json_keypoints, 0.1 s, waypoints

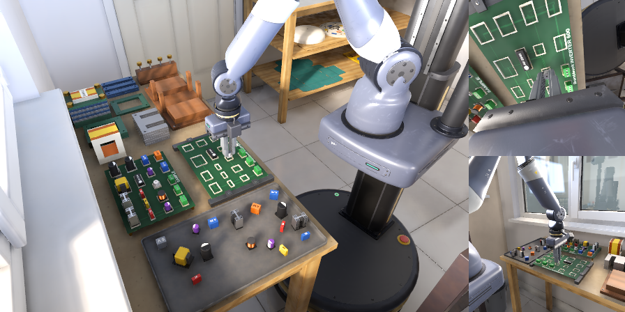R 386 -226 46, 0 -1 -100, -98 20 -1, 10. Base. Camera 832 337 655, -48 -58 -66, -76 65 -2
{"arm": {"points": [385.6, -224.9, 165.5, 401.1, -228.5, 45.6, 371.3, -222.5, 45.4]}, "base": [0.0, 0.0, 0.000]}

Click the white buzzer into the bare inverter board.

{"arm": {"points": [385.9, -224.8, 157.7, 396.3, -227.4, 37.7, 376.7, -223.4, 37.6]}, "base": [0.1, 0.7, 0.000]}
